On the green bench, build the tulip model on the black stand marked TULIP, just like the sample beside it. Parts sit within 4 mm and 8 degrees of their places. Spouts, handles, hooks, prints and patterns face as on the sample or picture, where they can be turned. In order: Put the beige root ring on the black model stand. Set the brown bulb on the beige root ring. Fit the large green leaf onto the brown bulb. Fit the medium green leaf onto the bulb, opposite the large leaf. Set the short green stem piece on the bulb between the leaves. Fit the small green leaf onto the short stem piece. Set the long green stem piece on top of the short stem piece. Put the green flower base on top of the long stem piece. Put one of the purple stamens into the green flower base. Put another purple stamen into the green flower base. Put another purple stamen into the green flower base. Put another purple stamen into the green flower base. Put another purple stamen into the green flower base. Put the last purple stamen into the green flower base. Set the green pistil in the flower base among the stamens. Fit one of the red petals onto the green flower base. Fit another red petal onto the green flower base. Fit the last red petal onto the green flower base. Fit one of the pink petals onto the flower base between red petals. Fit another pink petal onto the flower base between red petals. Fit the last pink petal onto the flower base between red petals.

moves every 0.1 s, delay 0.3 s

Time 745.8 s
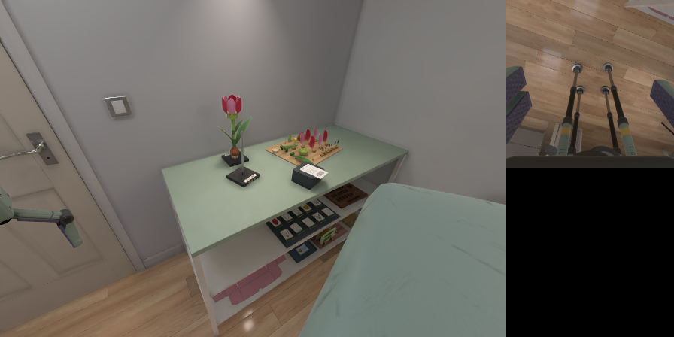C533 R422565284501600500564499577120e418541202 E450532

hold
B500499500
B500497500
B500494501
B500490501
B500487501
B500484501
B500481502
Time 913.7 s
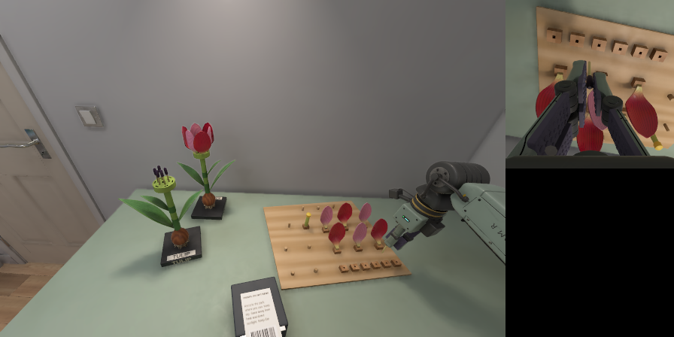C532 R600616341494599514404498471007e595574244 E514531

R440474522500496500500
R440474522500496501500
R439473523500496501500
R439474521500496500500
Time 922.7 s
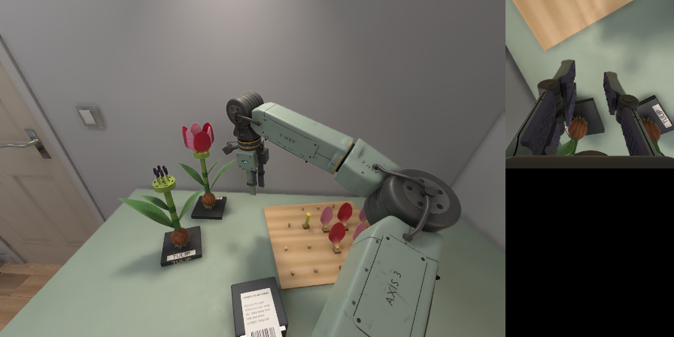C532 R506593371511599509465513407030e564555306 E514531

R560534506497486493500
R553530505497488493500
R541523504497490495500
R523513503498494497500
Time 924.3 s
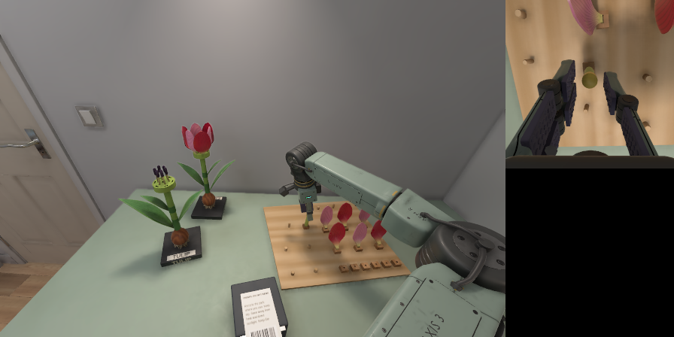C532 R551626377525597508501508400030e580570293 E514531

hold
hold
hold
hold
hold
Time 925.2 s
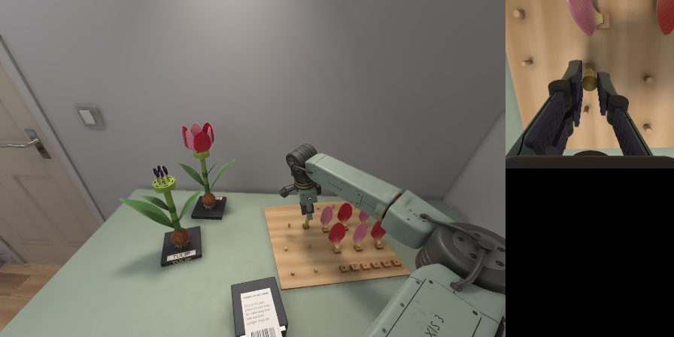C532 R551627377525597508501508400015e580570293 E514531

hold
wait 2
R500491500
R500482499
R500478498
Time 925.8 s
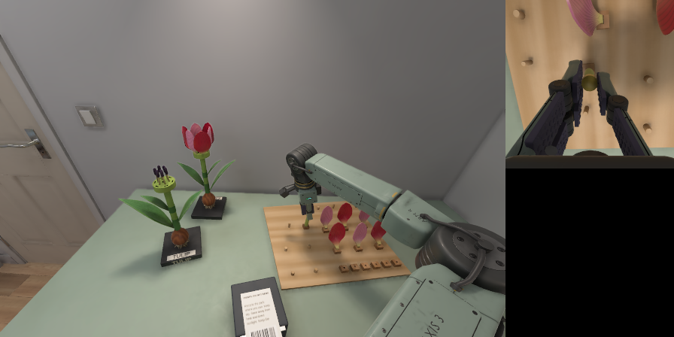C532 R551627377525597508501508400015e580570293 E514531

R499481498
R500488499
hold
hold
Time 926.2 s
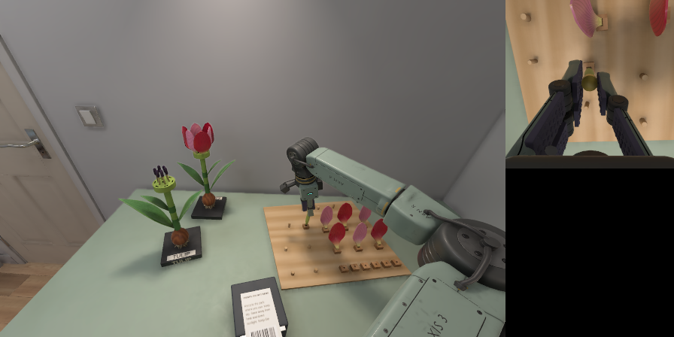C532 R551621376524597508501508400015e580567292 E514531

hold
hold
R488482498499493501500
R475463496497484502500
R461452494496474503500
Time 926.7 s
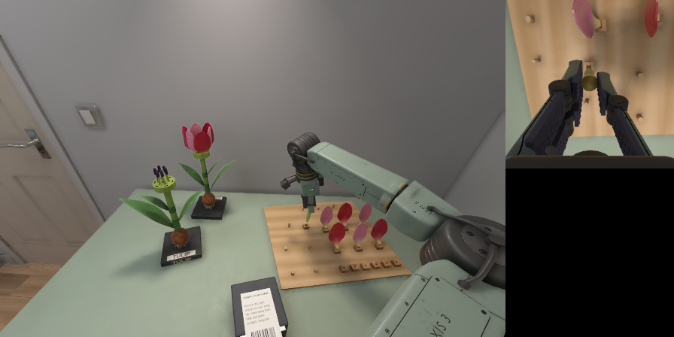C532 R551618376525597508501508400015e580565292 E514531

R451453493495467504500e488486510
R447456492496464504500e486489513
R445458492497463503500
R445457491498463503500
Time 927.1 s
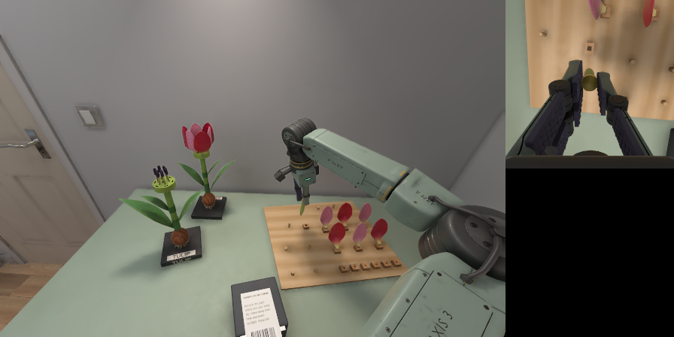C532 R539602374519598511529505405015e576558294 E514531

R443457491498463503500
R444458492500463503500
R445458492501463503500
R445457491502462502500
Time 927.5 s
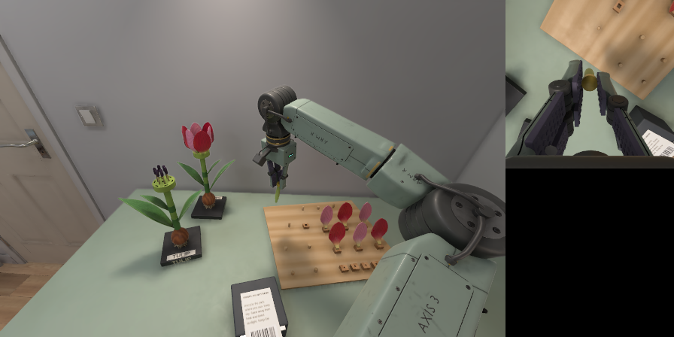C532 R515583370507599514575504434015e568552301 E514531

R445458491504463502500
R444458492505463502500
R444457492506463501500
R443459491507463500500
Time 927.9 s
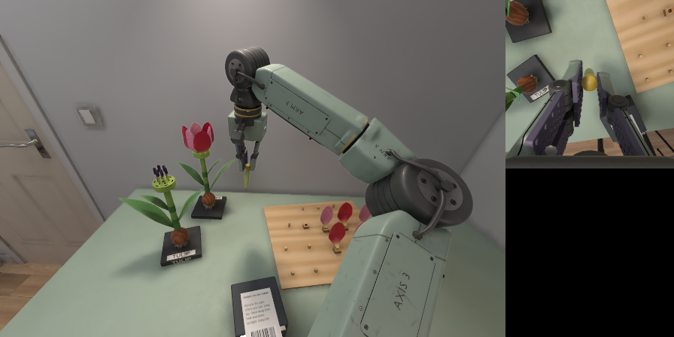C532 R491564367496598517598507484015e556546309 E514531

R442463491507463500500
R439473490506464498500
R437484490505466497500
R446502491503475495500
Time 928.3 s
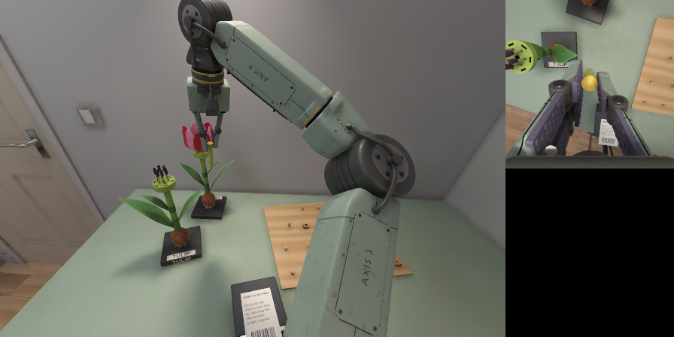C532 R470548363485597519594508533015e543541314 E514531

R459514493500484495500
R478512497499493497500
R493505499
hold
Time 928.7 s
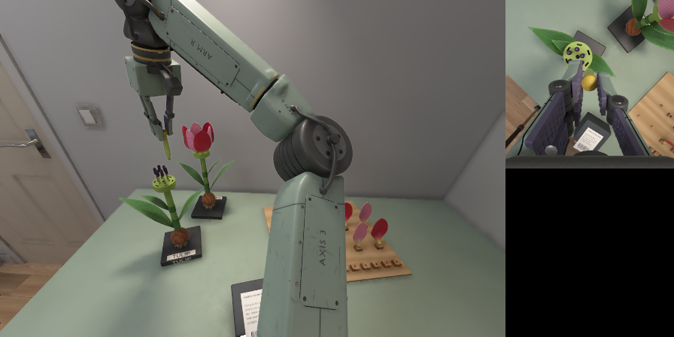C532 R444541359481597517568500573015e522537319 E514531

R501502500
R500511501
R501521501
R501526500500500500500
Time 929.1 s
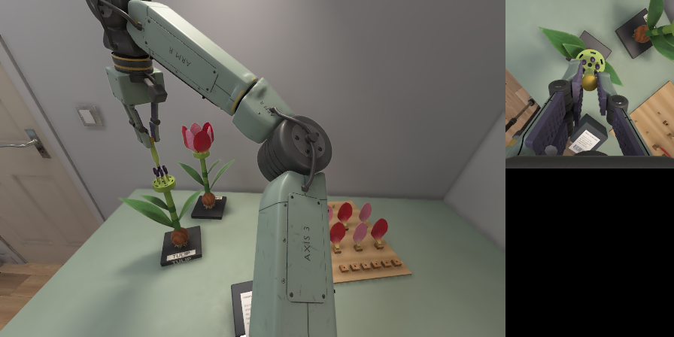C532 R439545358483597515564499577015e517537321 E514531

R500525500
R500515500
hold
hold
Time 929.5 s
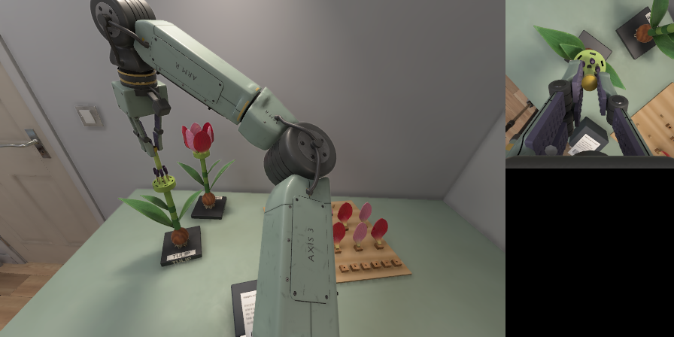C532 R439553358483597516564499577015e521543323 E514531

R500500500
hold
R500502501
R500503501
R500503501
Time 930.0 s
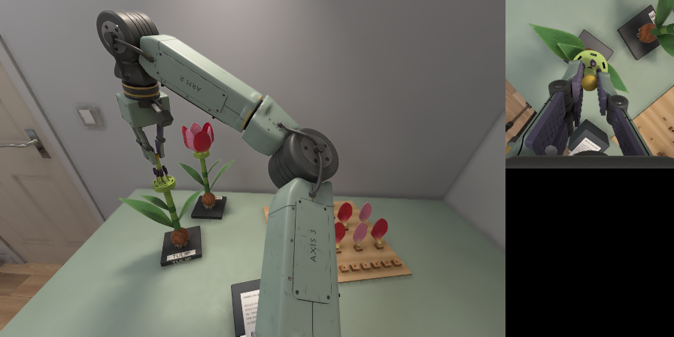C532 R439556358483597515564499577015e522543323 E514531

hold
R500501500
R500502500
R500504500
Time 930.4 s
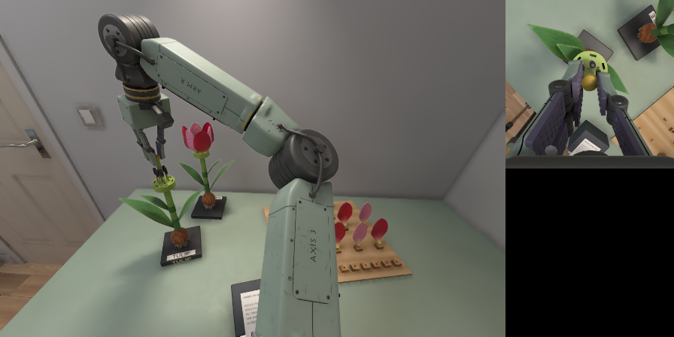C532 R439557358483597515564499577015e522544324 E514531

R500504500
hold
hold
hold
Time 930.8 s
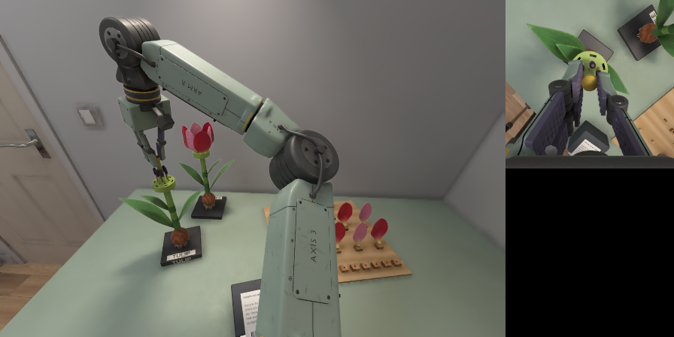C532 R439558358483597515564499577015e523544324 E514531

R500504500
R500506500
R500507501
R500508501
R500509501
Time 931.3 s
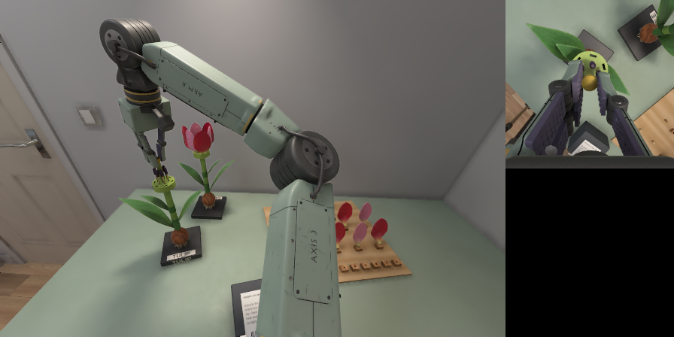C532 R439559358483597516564499577015e523545324 E514531

R500509501
R500507501
R500506501
hold
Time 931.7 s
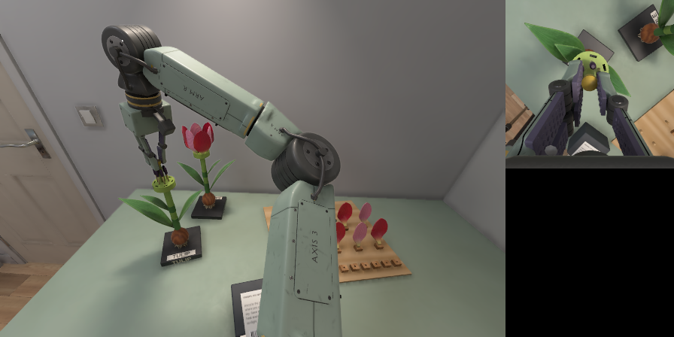C532 R439561358483597516564499577015e524546324 E514531

hold
R500503501
R500501501500500500512
hold
R500501500
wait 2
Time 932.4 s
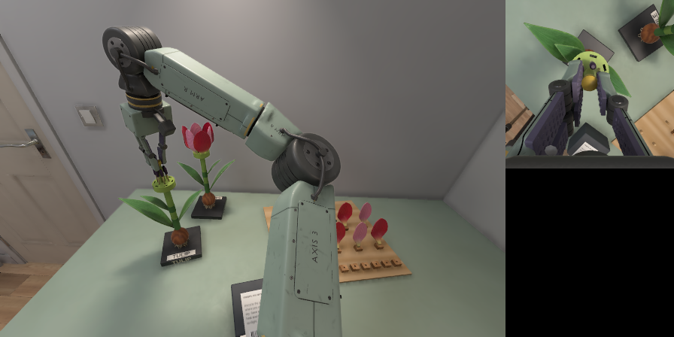C532 R439561358483597516564499577017e524546324 E514531

hold
R503482497
R510468495499501499500
R527477496498509498500
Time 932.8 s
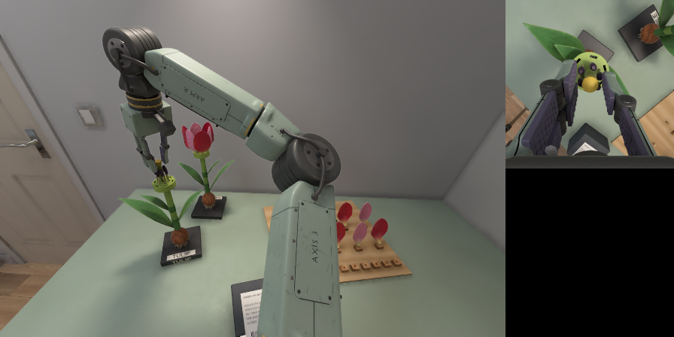C532 R439561358483597516564499577027e524546324 E514531

R545499499497518498497
R559516502496524497500
R564523502495526496500
R566525502496527496500
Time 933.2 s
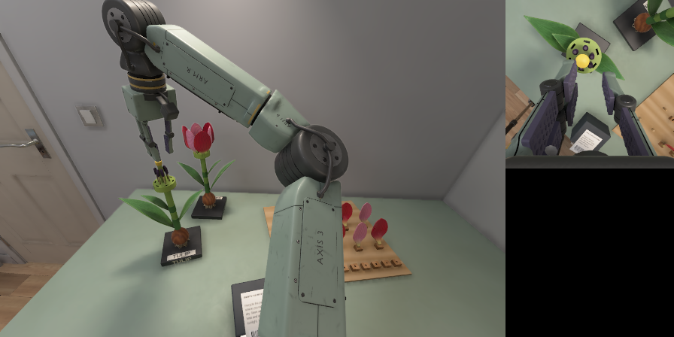C532 R447553357486598515570499571027e525542322 E514531

R567526502497527496500
R565525502497527495500e543501472
R566526503498528495500e540495466
R567525502499528495500e537498466
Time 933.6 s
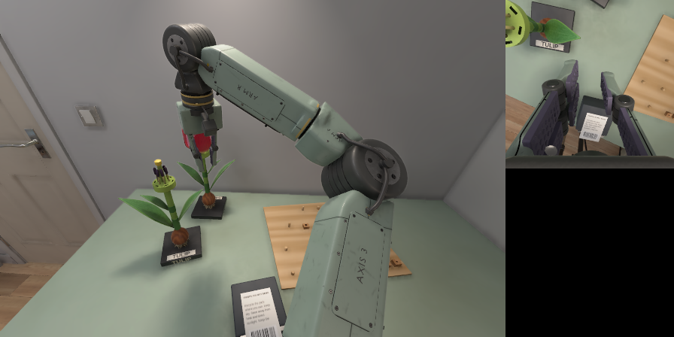C532 R474562358496599514592498540024e545545315 E514531

R567525502500528495500
R567525502500528494500
R565525503501527494500
R566526502503528494500
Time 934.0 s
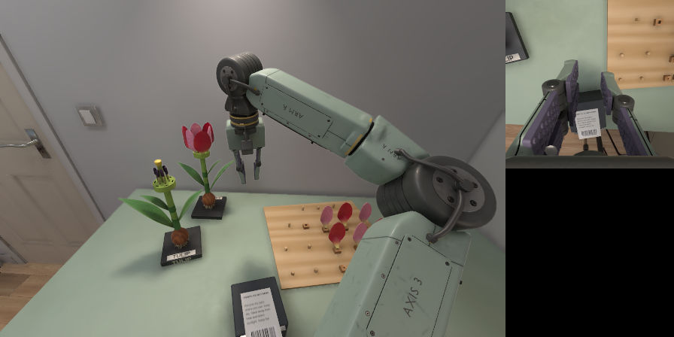C532 R502573359507599511600493500024e562546303 E514531

R565525502504527494500
R566525502504527494500
R564524503505526494500
R566525503506527493500
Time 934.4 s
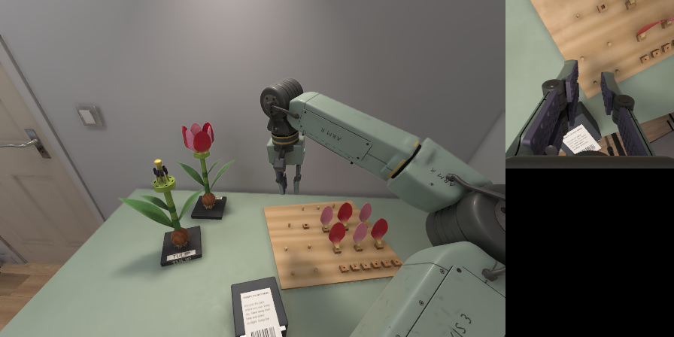C532 R531584360519598508590486459024e574549290 E514531

R566525503507526493500
R565524503508526493500
R564524503508525493500
R565524503509525493500
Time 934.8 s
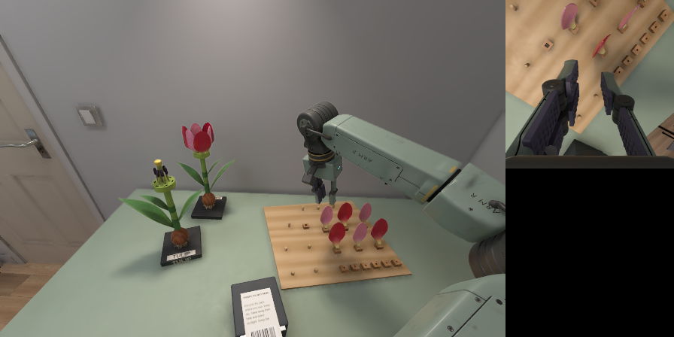C532 R563597361532595505562483423024e583553278 E514531

R563524503510524493500
R555521503509521493500
R544517503508517494500
R523508502505509497500
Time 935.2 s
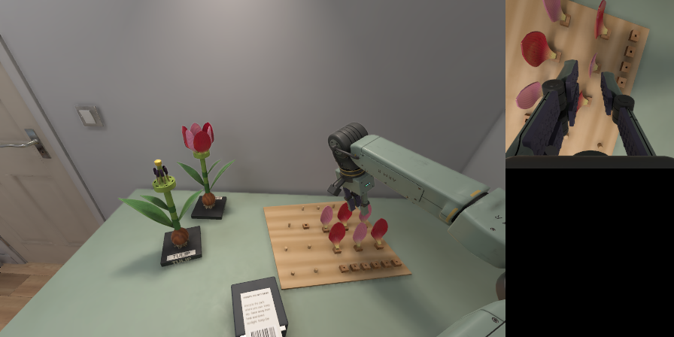C532 R590607362542591502527490404024e586558273 E514531

R508502501
hold
R499500501500499499500
hold
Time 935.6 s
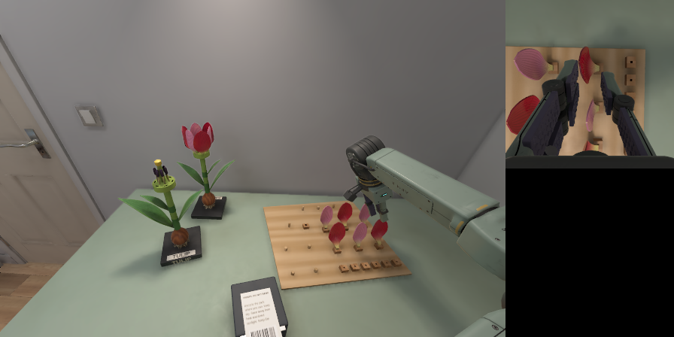C532 R603612362547589501511495401024e588560272 E514531

R500502501
R506511502e503510500
R512522502501501500500
R514528502
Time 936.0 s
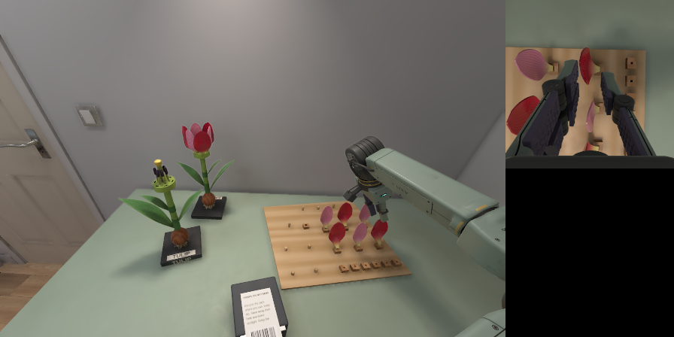C532 R603612362547588501511495401024e588560272 E514531

R513526502
R511522501501500500500
R508516500
R505508500
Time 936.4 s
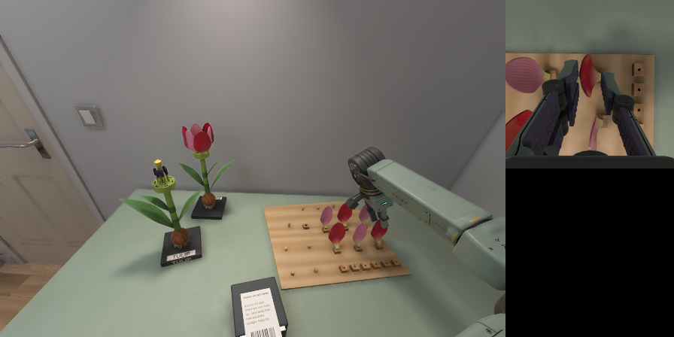C532 R607621363547588501510496401024e589566272 E514531

hold
hold
R500500500500500500476
hold
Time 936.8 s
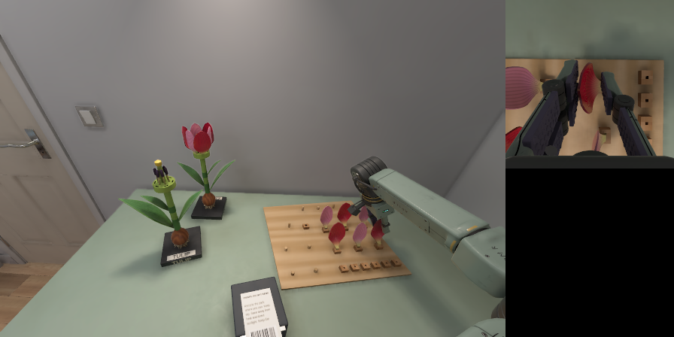C532 R610627363547588502510497401024e590569272 E514531

hold
hold
hold
hold
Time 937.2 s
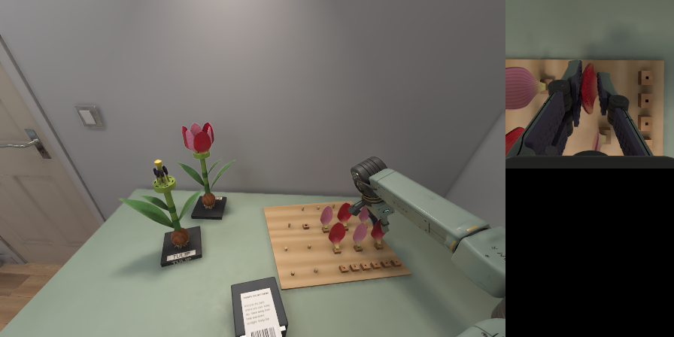C532 R610627363547588502510497401012e590569272 E514531

hold
R500500500
hold
hold
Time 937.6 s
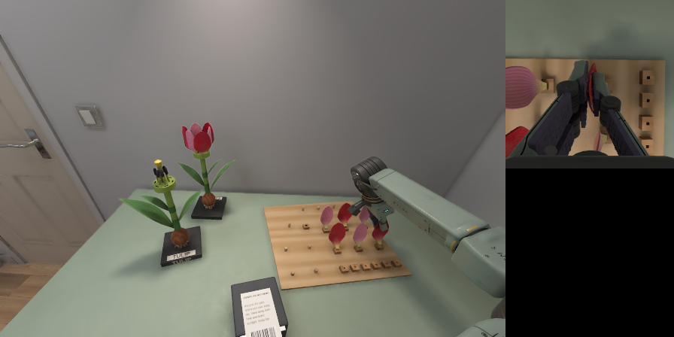C532 R610627363547588502510497401003e590569272 E514531

hold
hold
R500488501
R500478502
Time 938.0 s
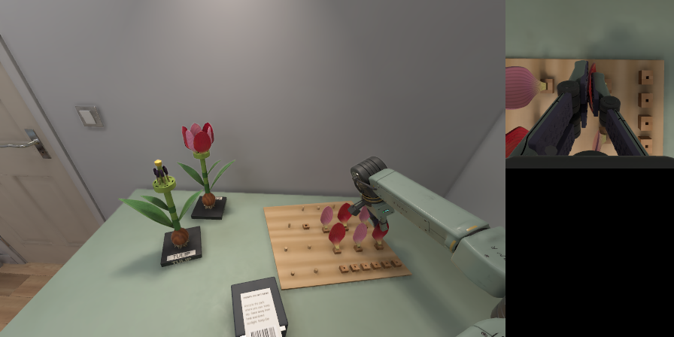C532 R610627363547588502510497401003e590569272 E514531

R499482502
R498491500
R493481498499498500500
R484464496499496501500
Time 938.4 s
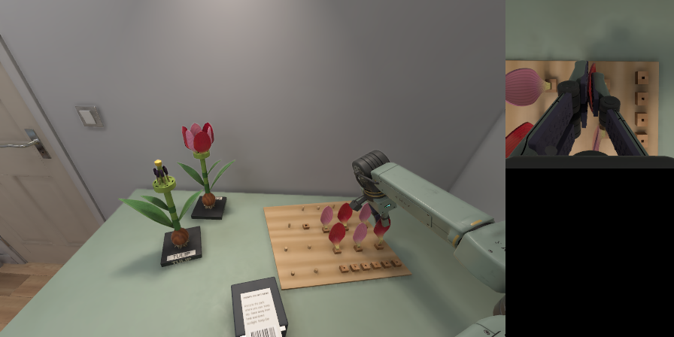C532 R610621364547588502510497401002e589566272 E514531

R466458491499493503500
R451465487498490504500e498484489
R442473485497488504500
R438478484497487504500
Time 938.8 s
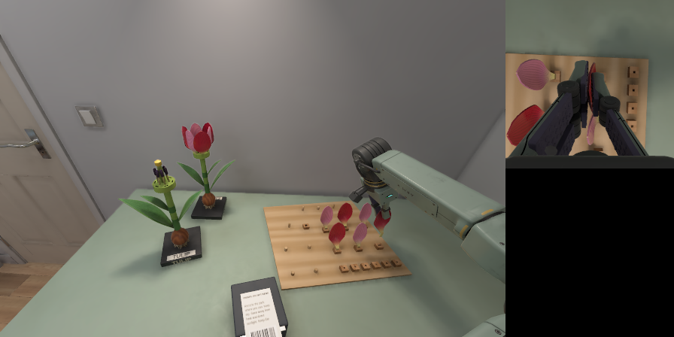C532 R602608362545589505517497401002e588559270 E514531

R434481483498486505500
R435483483498486505500
R436484483498487504500
R435484483498487504500
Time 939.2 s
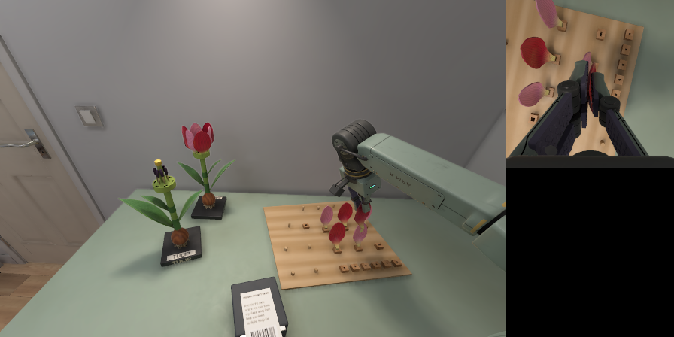C532 R576597355539591511536496407002e587553266 E514531

R435484483498486504500
R434483483499486504500
R436484484500486503500
R434483485500486503500
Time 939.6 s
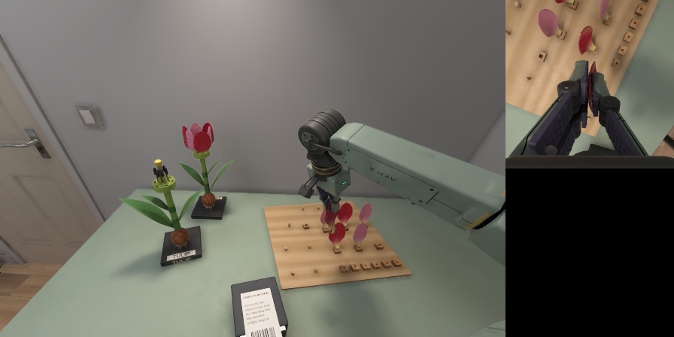C532 R552591348533593515551496414002e585550267 E514531

R435483487500486503500
R434483490500486503500
R432483493500485503500
R432483496501485503500e470488537
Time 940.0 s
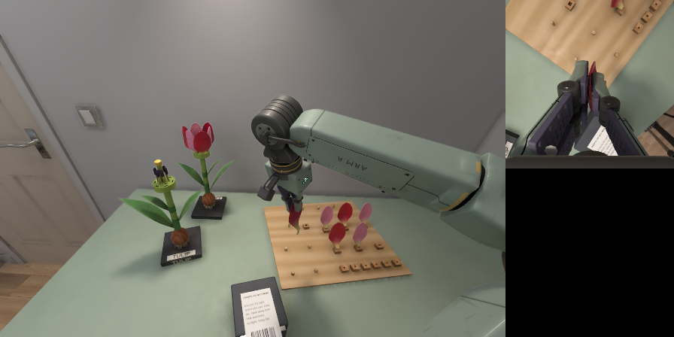C532 R525584342526594522568498427002e580544273 E514531

R432483499502486503500e467498546
R434483502502486503500e462497544
R432483504503485502500e457495541
R433482505504485502500e453498540
